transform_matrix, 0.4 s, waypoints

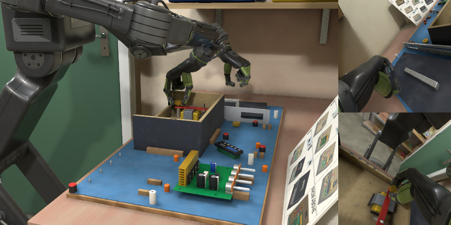R 389 23 91, -1 0 -100, -97 24 1, 18, tips 15 30 124, 24 63 126, 6 63 126, -10 40 66, -21 39 59. L 582 242 86, 13 -12 -98, -75 63 -18, 11, tips 18 -28 106, 18 -66 108, 6 -43 74, -10 -40 66, -22 -39 60. Base. Camera 500 -1087 390, -12 95 -29, 99 12 -1
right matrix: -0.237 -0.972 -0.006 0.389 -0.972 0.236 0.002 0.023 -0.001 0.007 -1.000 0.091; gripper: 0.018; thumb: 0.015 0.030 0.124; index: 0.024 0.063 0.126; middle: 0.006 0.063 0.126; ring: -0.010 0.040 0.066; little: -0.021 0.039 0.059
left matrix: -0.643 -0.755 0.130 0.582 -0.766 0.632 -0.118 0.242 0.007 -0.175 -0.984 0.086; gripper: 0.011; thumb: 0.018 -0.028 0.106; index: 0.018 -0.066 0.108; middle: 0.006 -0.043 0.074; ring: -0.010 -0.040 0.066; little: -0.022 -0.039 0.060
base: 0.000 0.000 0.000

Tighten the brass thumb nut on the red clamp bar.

right matrix: -0.826 -0.564 -0.009 0.390 -0.564 0.826 -0.001 0.020 0.008 0.004 -1.000 0.090; gripper: 0.001; thumb: 0.017 0.046 0.119; index: 0.022 0.054 0.123; middle: 0.006 0.054 0.122; ring: -0.010 0.041 0.063; little: -0.021 0.039 0.057
left matrix: -0.643 -0.754 0.130 0.582 -0.766 0.633 -0.116 0.240 0.005 -0.174 -0.985 0.086; middle: 0.006 -0.043 0.075; little: -0.021 -0.039 0.060
